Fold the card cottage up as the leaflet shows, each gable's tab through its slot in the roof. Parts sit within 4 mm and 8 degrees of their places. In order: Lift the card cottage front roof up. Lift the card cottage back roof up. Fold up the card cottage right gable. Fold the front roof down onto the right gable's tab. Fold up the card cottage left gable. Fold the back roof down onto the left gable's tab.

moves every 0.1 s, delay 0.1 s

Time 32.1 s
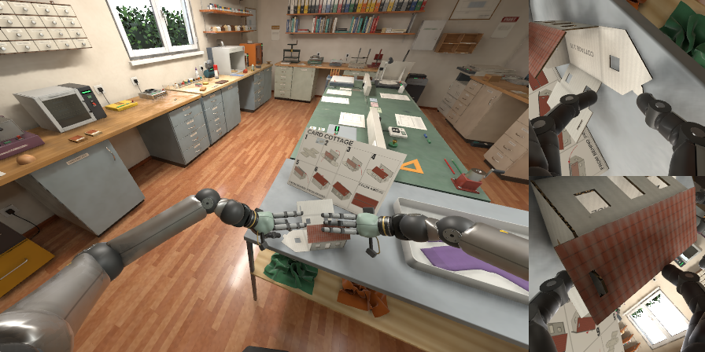C540 R567641349430557543428441463090t500446645i523602629m500554646r477602629e646569253 L518647345572567515432573498040t500530645i523399630m500472646r477399630e404608294

R499501498m500497501
Rm500496501
hold
Rm500495501 L500502499
R499502498 L501504499
Rm500495501 L502507499
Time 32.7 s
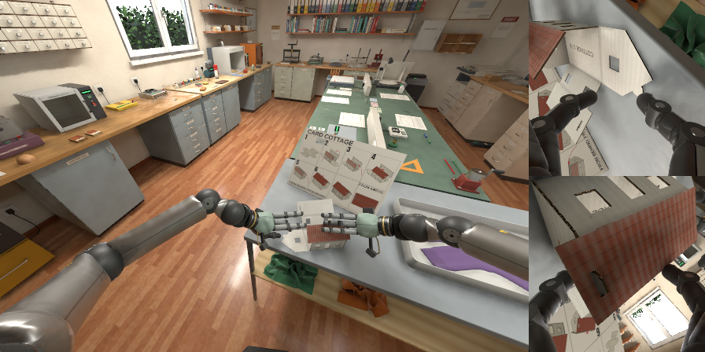C540 R567641349430557543428441463090t500446645i523602629m500554646r477602629e646569252 L519648345572567515432573498040t500530645i523399630m500472646r477399630e404609294

Rm500494501 L502508499500500499500
R498502498 L502508499
Rm500493501 L503506500
L505504500
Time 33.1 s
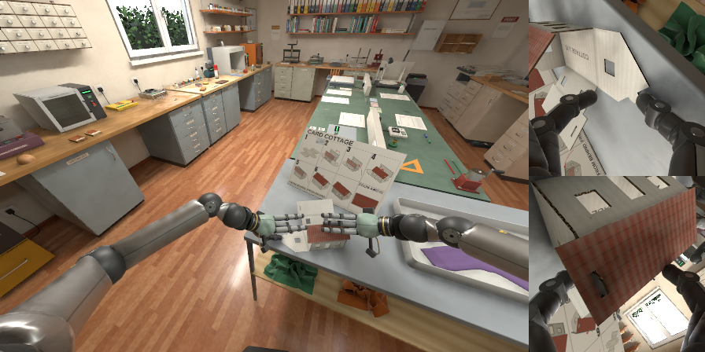C540 R567641349430557543428441463089t500446645i523602629m500553647r477602629e646569253 L520651345573567515433574498037t500527645i523399630m500472646r477399630e406610293

R499503498 L506503499
R499503498m500493501 L507502499t500503500
L507500500500500498500t500504501
L506498500499500495500t500505501
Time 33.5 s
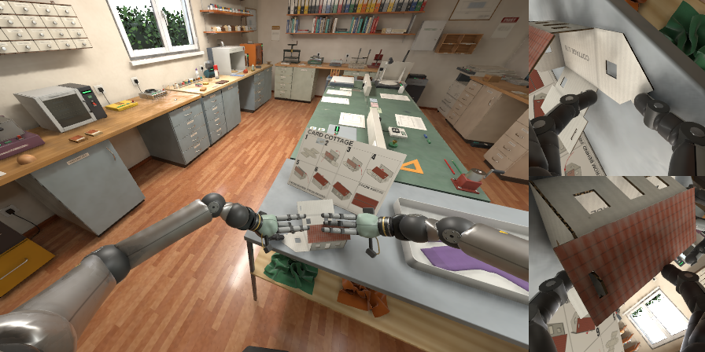C540 R567641349430557543428441463090t500446645i523602629m500553647r477602629e646569253 L522651346573567515433574498038t500528644i523399630m500472646r477399630e408611294

Rm500493500 L504496500499500493500
L502494500498501491500
L500491500497501489500
Rm500492501 L500488500497500490500t500498500
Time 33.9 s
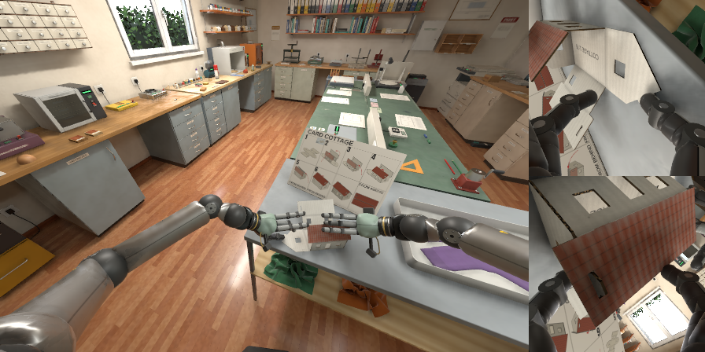C540 R567641349430557543428441463090t500446645i523602629m500553646r477602629e646569252 L522648346580559513441581495045t500535645i523399630m500472646r477399630e405612291

L501487500497500492500t500496500
Rt500502500 L504485500498501495500t500494500
L507484500t500493500
L510483500500500500500
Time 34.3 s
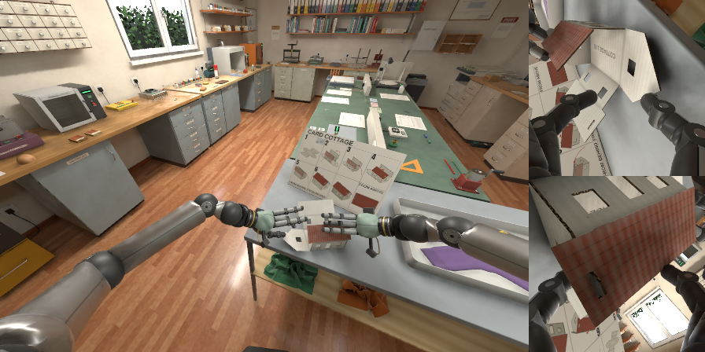C540 R567641349430557543428441463089t500445645i523602629m500552646r477602629e646569252 L523642346583554511446584493043t500533645i523399630m500472646r477399630e405612291

L513483500499500502500t500493499
L516484501499500503500
Rt500503501 L517486501500500504500
Rm500492502 L516489500500500505500t500498500
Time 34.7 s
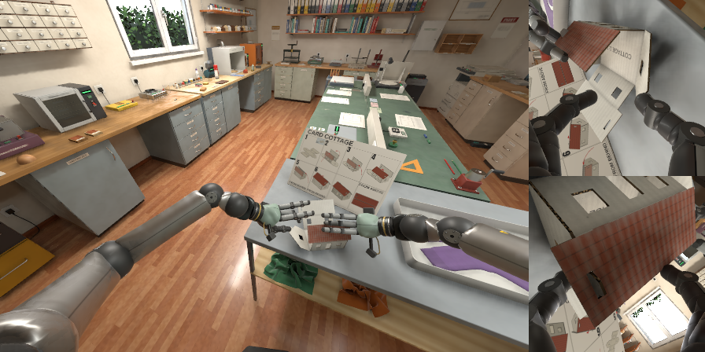C540 R567641349430557543428441463089t500445645i523602629m500552646r477602629e646569253 L528636347580559511442581492036t500526644i523399630m500472646r477399630e410609298

L513491500500500504500t500500501
Rt500503500 L508493500499501503500t500502501
Rt500503500 L502494500t500504501
L495494499t500504501
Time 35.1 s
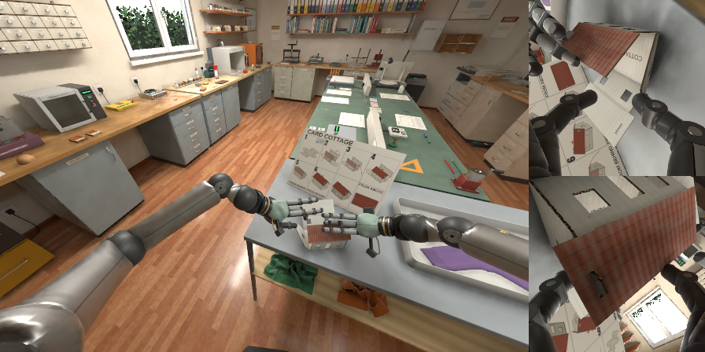C540 R567641349430557543428441463089t500446645i523602629m500553647r477602629e646569252 L531633347577563509438578492036t500526645i523399630m500472646r477399630e414606302

L490493498t500504501
L489493498
R498501498501500499500t500501500m500496500 L490495498
Rt500499500m500504499 Lt500501500
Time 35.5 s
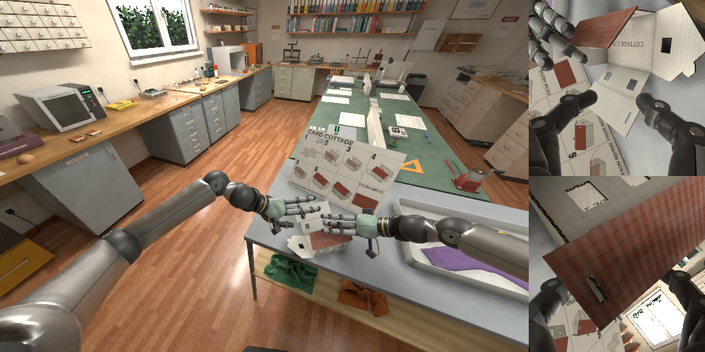C540 R566642348431558543428441463080t500448645i523602629m500545648r477602629e646569252 L528631346577563509438578492040t500530645i523399630m500472646r477399630e411605301

Rm500506499
Rt500499500
Rt500499500m500503499 L499499499
R499498500 L498499499500499500500t500501499m500498500
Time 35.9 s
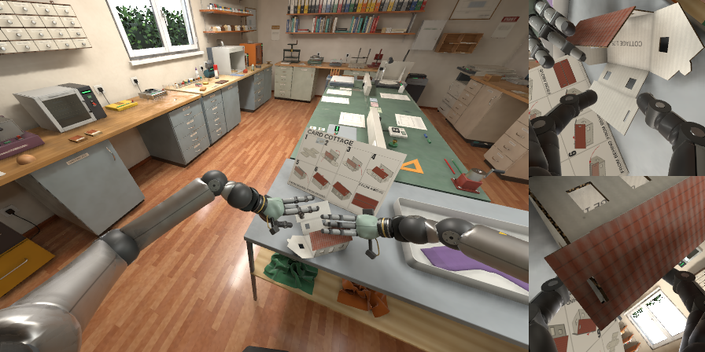C540 R566642348431558544428441463086t500447645i523602629m500551647r477602629e646569252 L527631346577563509438578491040t500530645i523399630m500472646r477399630e411605301

R500496499499498501500 L496499498497496500500t500504499m500495500
R501493498498497502500 L495500497494494499500t500508500m500492500
R502492497499495501500 L493500496491491498500t500511500m500490500
R503492495501494500500 L490501495489488497500t500512500m500489500
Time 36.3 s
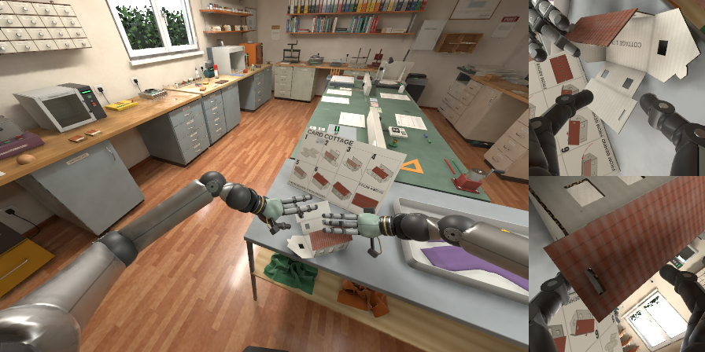C540 R567640347428557539431440461087t500447645i523602629m500552646r477602629e646568252 L526631345577562511440578479053t500536645i523399630m500465647r477399630e410606299

R502494493503492499500 L489501495488487497500t500512500m500488500
R500496491506491496500 L489502494487487497500t500512500m500488500
R499499490508492493500 L489502494487487497500t500511500m500490500
R498502490509494492500 L489503495488487497500
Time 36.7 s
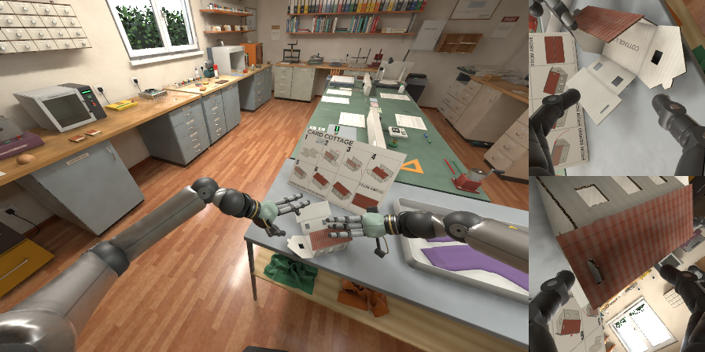C540 R568638344426558535433447448087t500447645i523602629m500552646r477602629e646567251 L521632343578561515451574454080t500549645i523399630m500451647r477399630e406609294

R497504491508496491500 L490506496488487496500
R495504493506498492500e501495499 L491511498488487497500
R495504496504500494500 L493517501488487497500m500499500e496507489
R496503499503502495500 L495520503489488497500e498508489
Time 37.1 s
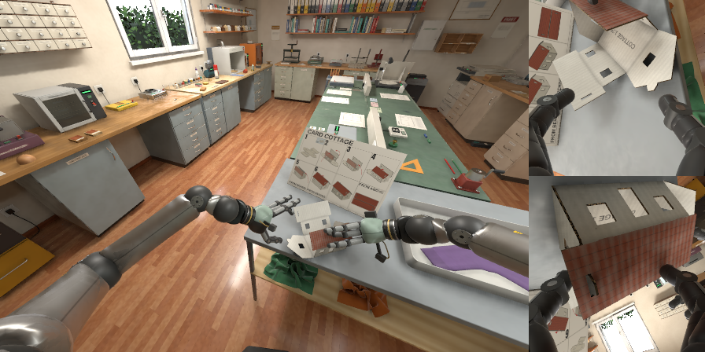C540 R567640342432562539430460441087t500447645i523602629m500552646r477602629e647565250 L518636343578560519466566433087t500553645i523399630m500449647r477399630e403612289

R496503499501502496500 L496522504489488497500
R497501499501502497500 L496522504489489497500
L496519503491490498500
R499500499 L497514501493492499500
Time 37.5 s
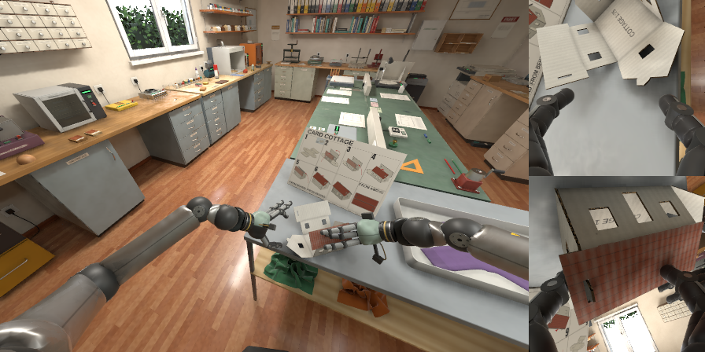C540 R566641342435564541427464442088t500447645i523602629m500552646r477602629e647565250 L516646345577560522481555419087t500553645i523399630m500448647r477399630e403617284

R499500499 L498507500
hold
hold
Rm500500501 L502501502496499499500
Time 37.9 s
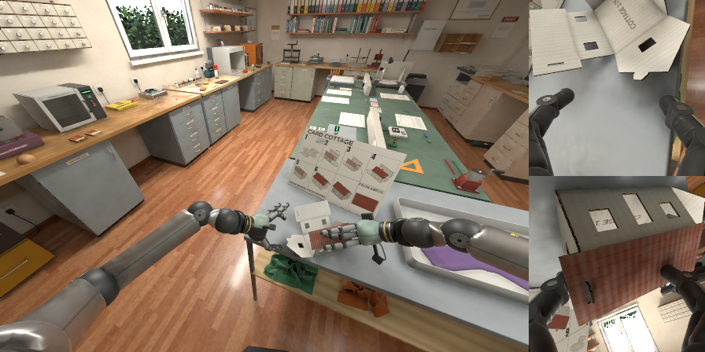C540 R566642342435564541427464442088t500447645i523602629m500552646r477602629e647565250 L516648346576561523484552416087t500553645i523399630m500448647r477399630e403618283

L506502505492498499500
L510503507489497499500
Rm500499500 L511504508486497500500
L511503508484497500500
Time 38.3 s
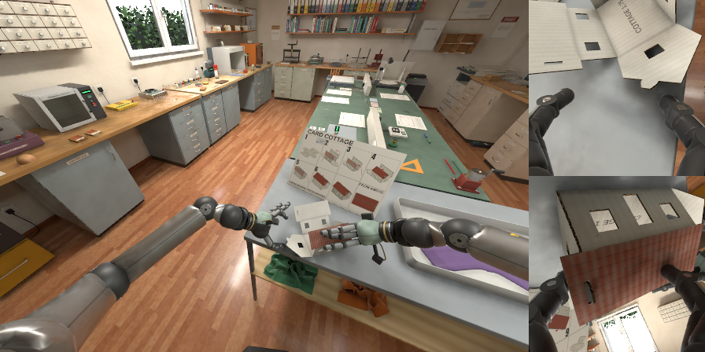C540 R566642342435564541427464442088t500447645i523602629m500553647r477602629e647565250 L521650349576563515489535407087t500553645i523399630m500448647r477399630e410617288

L510502507483497500500
L508501506482498499500
L507499505482498499500
L507498504484499500500
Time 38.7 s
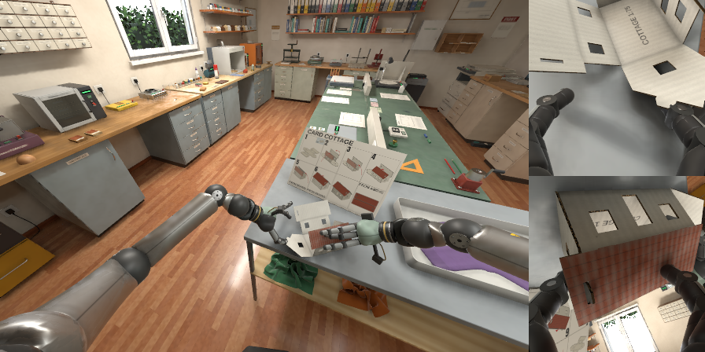C540 R566642342435564542427464442088t500446645i523602629m500552647r477602629e647565250 L524650351577564502492512401087t500554645i523399630m500448647r477399630e419615296

L507497504487501500500
L509495503492504500500e518484519
L510492501497505501500e514482518
L509490500501504501500e508486513
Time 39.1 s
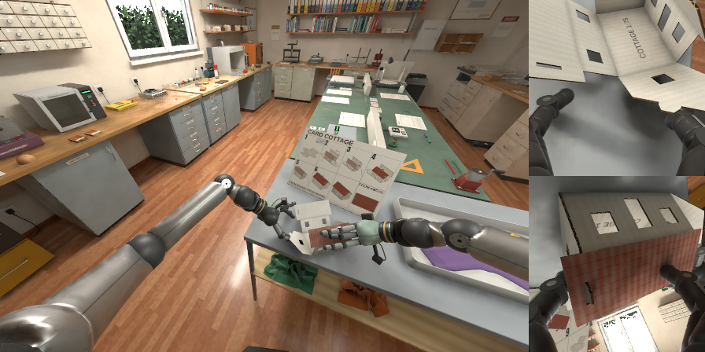C540 R566642341435564542427464442088t500446645i523602629m500552647r477602629e647565249 L528649353577563490488499401087t500554645i523399630m500448647r477399630e426609304

L508490498504503500500e503492508
L507489495508501500500
L507488493510499501500i500498498
L507489492510499501500
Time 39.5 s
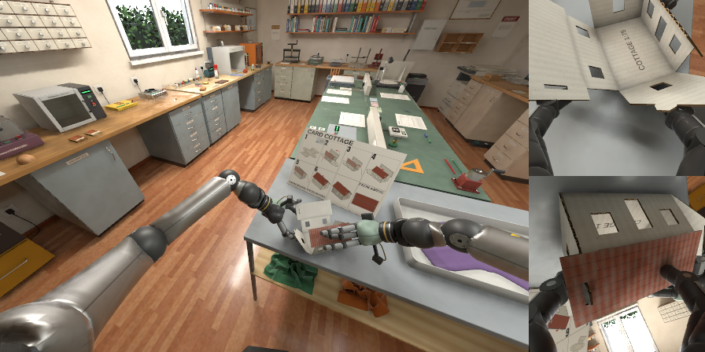C540 R566641341435564541427464442088t500446645i523602629m500552647r477602629e647565249 L533644351576565496486510402087t500553645i523399630m500448647r477399630e425608304

L508490492510500500500
L510491491510502501500
L511492491510504501500
L512493491511505501500
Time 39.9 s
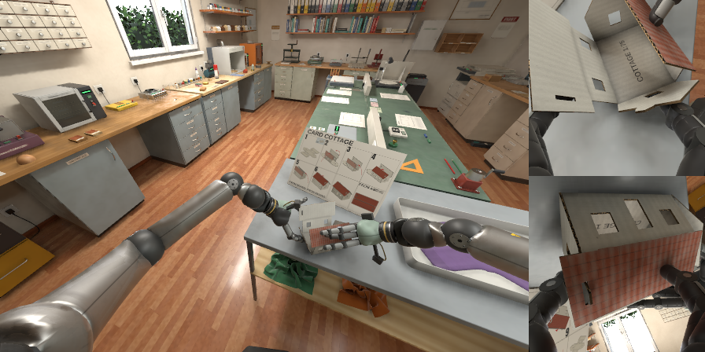C540 R566642342435564541427464442088t500446645i523602629m500552647r477602629e647565250 L537641349575567503483523404088t500553645i523399631m500448647r477399630e425609304

L511495490512506502500
L510495490512507502500
L509496490513507502500
L509497491512508503500
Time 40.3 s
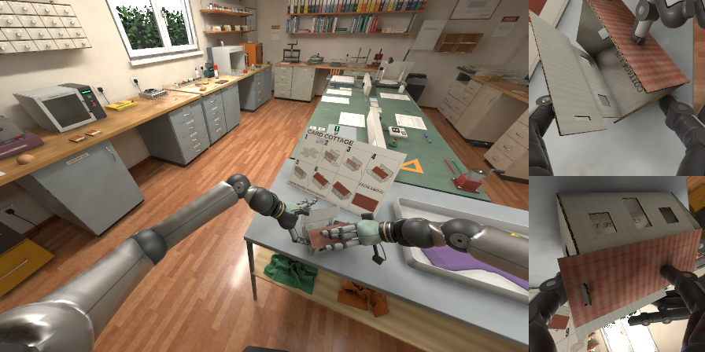C540 R566642341435564541427464442089t500446645i523602629m500552647r477602629e647565250 L541639345572568508472539412088t500554645i523399631m500448647r477399630e426609304

L508497492510509504500
Rt500501500m500499500 L508498493509509504500
Rm500499499 L507499494508508504500
L505500495506507503500
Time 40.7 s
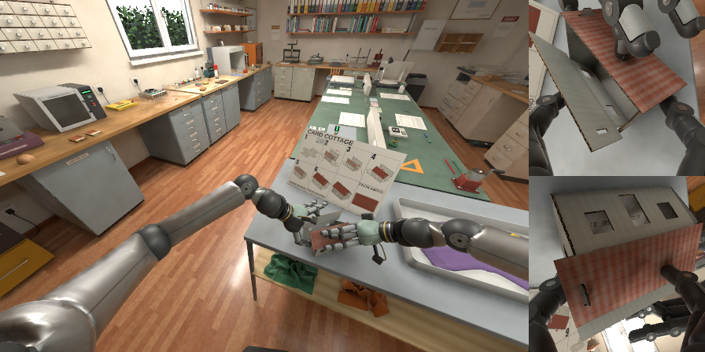C540 R566642342435564541427464442089t500446645i523602629m500552646r477602629e647565250 L545639343569572509459549423088t500554645i523399631m500448647r477399630e430606307

L504500497504505502500
Rm500499500 L503500498502503502500
Rt500502500 L503500498501502501500
Rm500499501
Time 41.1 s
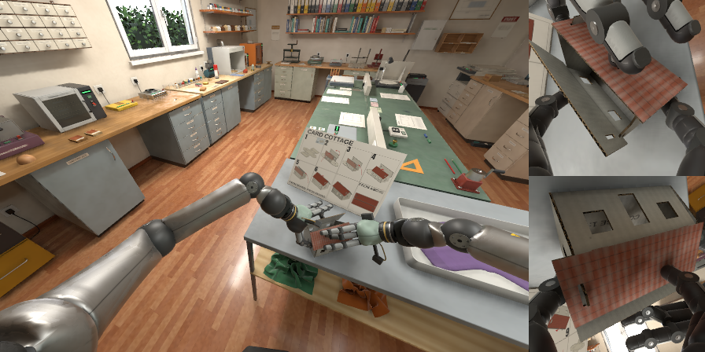C540 R566642342435564542427464442089t500445645i523602629m500552646r477602629e647565250 L547639342567574508453550427089t500554645i523399631m500447646r477399630e432604309

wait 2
Rt500503500 Lm500502500
hold
L501499499500500500500
Rm500498501 L503499499
L505499499501500501500
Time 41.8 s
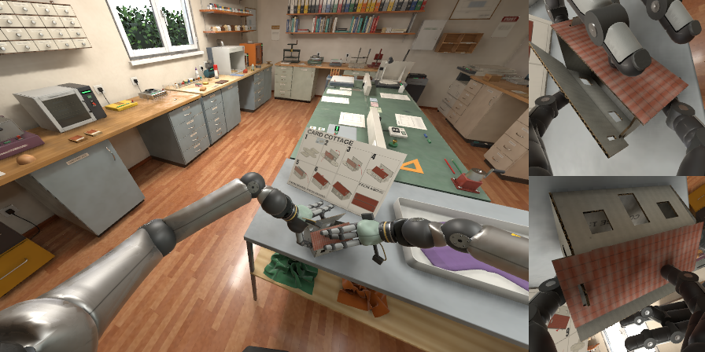C540 R566642342435564541427464442089t500446645i523602629m500553646r477602629e647565249 L547639342567574508453550428089t500555645i523399631m500448646r477399630e433604309

L506498500
Rt500503500 L506499500501500501500t500498500
L506499498501501501500m500502501
Rt500504500 L506500497501503502500t500496500
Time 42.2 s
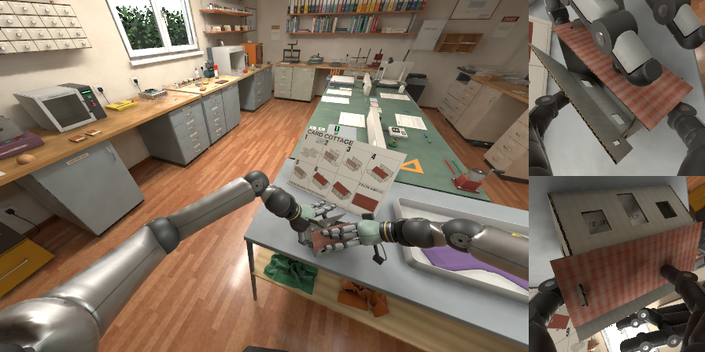C540 R566641342435564541427464442090t500445645i523602629m500552647r477602629e647565249 L549639343565575508451550428091t500556644i523399631m500448646r477399630e436603311

Rt500505500 L505501496502504502500t500495500
L505501495502505502500
R496501500t500506501 L505501495501505503500t500495501
Rt500507501 L505501495501505504500
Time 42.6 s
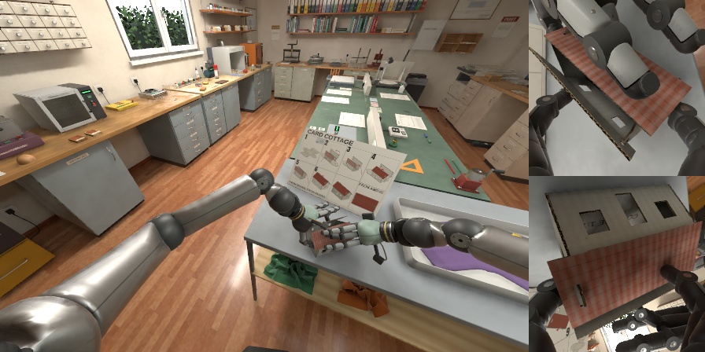C540 R567641342435564541427464442090t500444644i523602629m500552647r477602629e647565249 L550639342562578505444549433089t500555644i523399631m500448647r477399630e439600313

R496501500 L505502495501505505500t500495501
Rt500507501 L504502496500505504500e512487507
R496502500 L503503497499504504500e509485507
Rt500507501m500496501 L501504497499503503500t500495501m500502500
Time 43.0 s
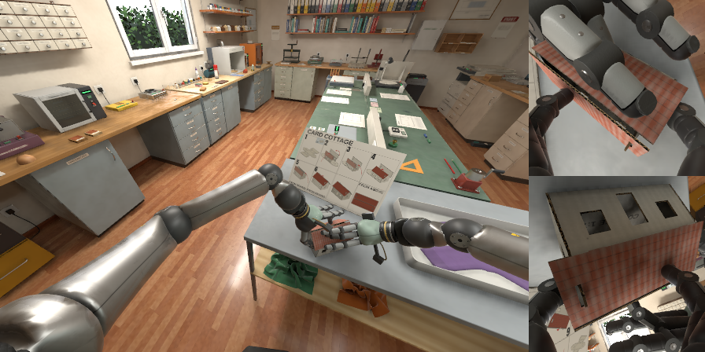C540 R567642342435564541427464442090t500445645i523602629m500553647r477602629e647565250 L551640341557582501436545438089t500554644i523399631m500448647r477399630e443595316

R495502500 L501504498499502502500e506491505
hold
Rm500495501 L501503498499501501500
Rm500494501 Lm500505501
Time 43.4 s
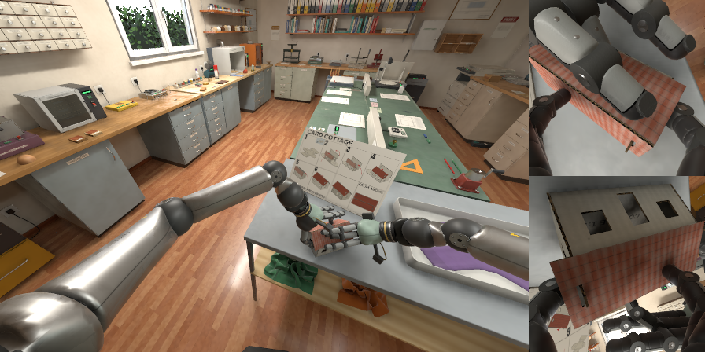C540 R567642342435564542427464442090t500446645i523602629m500554646r477602629e647565250 L551640341555584499434543439090t500553645i523399631m500445646r477399630e444592317

Lt500497501m500506501
R495501500t500504501m500497501 L501502498t500500501m500504501
R497500500t500499501m500501501 L500501498t500504501m500500501
R499498500t500494501m500506501 L498499498t500509501m500496502e499493503
R504496499t500488501m500511501 L493496498t500513500m500491502e494489504
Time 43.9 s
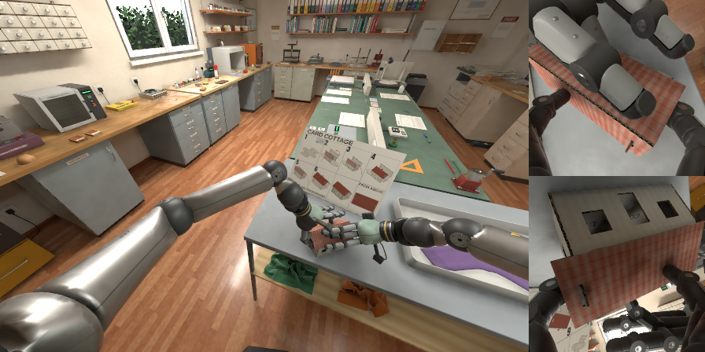C540 R567641342435564541427464442095t500444646i523602629m500556647r477602629e647565250 L551640340554584499433543439096t500557646i523399631m500443647r477399630e443591317

R509493499t500488500m500515500 L488492499t500513499m500487500e490489504
R514491498t500486499m500513499 L484490500t500513499m500487499e487491503
R516489498t500489499m500509499 L482488499t500511499m500490499e484488504
R518486499 L479486499e481485504
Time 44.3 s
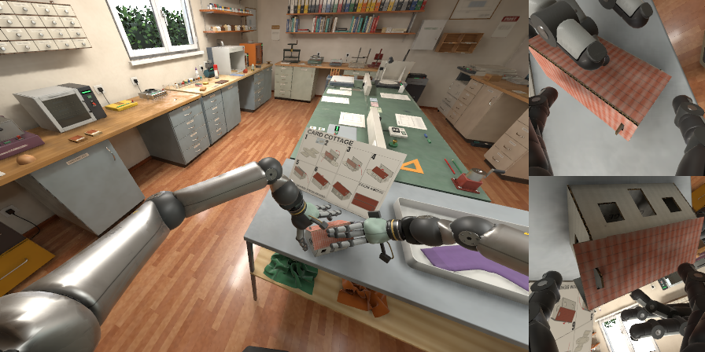C540 R574638342435564542427464442126t500427645i523602629m500574647r477602629e648563246 L544636340554584499433542439126t500573645i523399631m500427647r477399630e437586319

R521484500m500501500 L477484498e479488502
R522482499t500498500 L478482495e481490501
R522482496 L479482490e480486501
R522481493 L481481485e479483501
